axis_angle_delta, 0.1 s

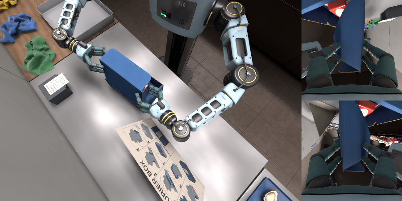R 501 -138 1015, -10 96 -24, -97 -15 -18, 51, tips 19 -34 131, 19 34 131, -19 34 131, -19 -34 131. L 525 105 1013, -28 -93 -25, 93 -33 18, 51, tips 18 34 131, 19 -34 131, -19 -36 131, -19 34 131. Base. Camera 680 253 1577, -24 -19 -95, -55 83 -2

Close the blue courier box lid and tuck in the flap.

right position: -1.9 0.1 -1.2; rotation: -0.10 -0.99 0.00 10.7; gripper: 5.1; thumb: 0.0 0.0 0.0; index: 0.0 0.0 0.1; middle: 0.0 -0.1 0.0
left position: -1.8 0.3 -1.2; rotation: -0.10 -1.00 0.00 10.6; gripper: 5.1; thumb: 0.0 0.0 0.0; index: 0.0 0.0 0.0; middle: 0.0 0.0 0.1; ring: 0.0 0.0 0.0
base: 0.0 0.0 0.0
